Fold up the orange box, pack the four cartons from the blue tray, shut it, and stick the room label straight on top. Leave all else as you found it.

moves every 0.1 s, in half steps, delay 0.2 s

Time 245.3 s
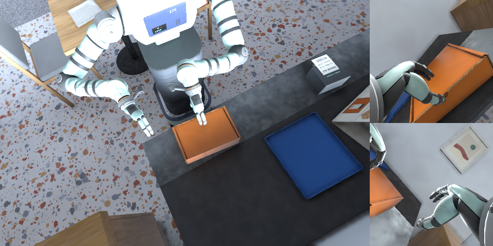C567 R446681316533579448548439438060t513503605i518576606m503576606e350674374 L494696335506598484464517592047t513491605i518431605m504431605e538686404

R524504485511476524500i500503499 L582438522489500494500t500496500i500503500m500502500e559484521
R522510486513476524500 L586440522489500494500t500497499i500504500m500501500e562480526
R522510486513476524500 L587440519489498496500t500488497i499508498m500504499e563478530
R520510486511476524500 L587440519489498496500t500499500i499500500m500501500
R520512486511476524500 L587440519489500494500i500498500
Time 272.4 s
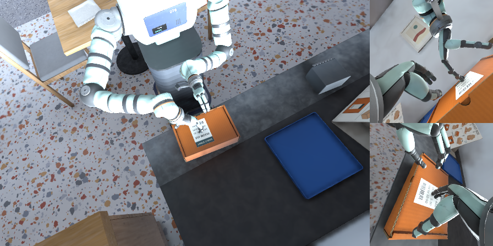C567 R482699323482598490598517489081t513489603i518589604m504590605e396656345 L502690341533556424481583553024t513480604i518443606m503443605e529717437

R491504526 L589456515e562482514
R496512513 L565468511
L527484505
L504494501
hold
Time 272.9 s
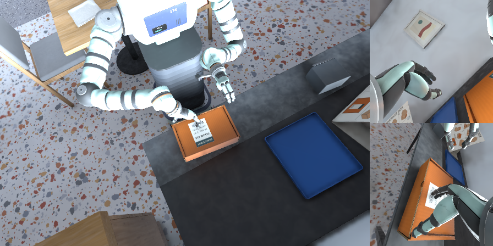C567 R479700331482598490598517489081t513489603i518589604m503590605e392656346 L525680345533556424481582553022t513478605i518443606m503443605e544713441

hold
hold
R498472500m501500500 L509492504t500501500m500499500
R494448499502504500500 L516488509t500506500i500494500m500494500
R474446491501512496500 L518486511t500512500i500488500m500488500
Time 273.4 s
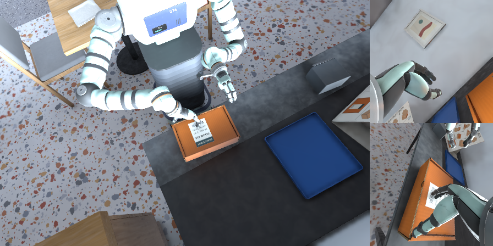C567 R479700331482598490598516490081t513489603i518589604m503590605e391656346 L525679345533556424481583553022t513478605i518443606m503443605e544713441

R447454480503520493500 L518484511t500516500i500484500m500484500
R429462469504528489500 L516486509t500519500i500482500m500482500
R420468465504532487500 L516486509t500519500i500482500m500482500
R415468464504532487500 L518486509t500517498i500484498m500483500
R415468464504532487500 L520486510t500511498i500490498
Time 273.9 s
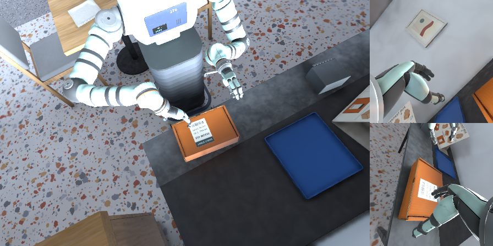C567 R469688326487599494596511475081t513489603i518589604m504590605e381649348 L530676347533556424481583553053t512493605i518427606m503427605e548712443

R417470463504534487500 L520486510
R424472466504532487500 L518486511e519490504
R453482481501518494500
R485492495500506498500
L502498502
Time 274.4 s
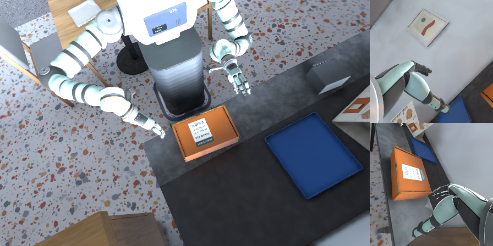C567 R447681316500600500585500447081t513489603i518589604m504590605e360642359 L535673349533556424481583553081t512510603i518413605m503411605e552710445

hold
hold
hold
R501496504
hold
R503498504
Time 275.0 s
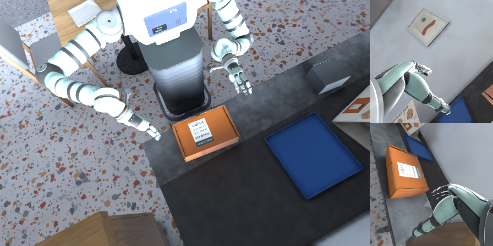C567 R445680315501600500583500445081t513489603i518589604m504590605e359642360 L536673349533556424481583553081t512510603i518412605m503411605e552710445

hold
hold
L498496502
hold
hold
hold
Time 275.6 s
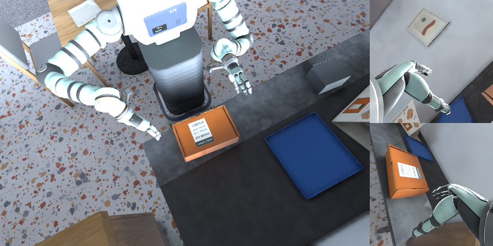C567 R445680316500600500583500445081t513489603i518589604m504590605e359642360 L536673349533556424481583553081t512510603i518412605m503411605e552710445

hold
hold
hold
hold
hold
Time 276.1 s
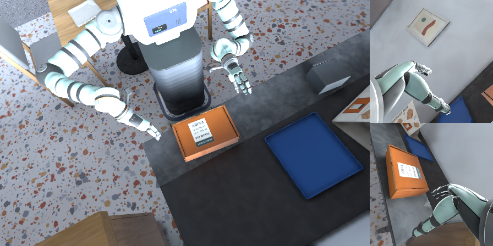C567 R445680315500600500583500445081t513489603i518589604m504590605e359642360 L536673349533556424481583553081t512510603i518412605m503411605e552710445

hold
hold
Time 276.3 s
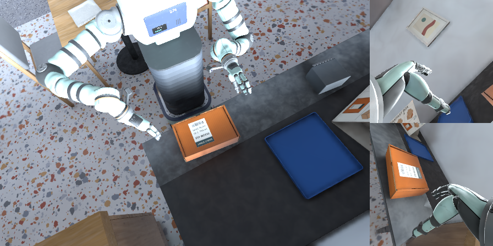C567 R445680315500600500583500445081t513489603i518589604m504590605e359642360 L536673349533556424481583553081t512510603i518412605m503411605e552710445

hold
hold
hold
hold
hold
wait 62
done
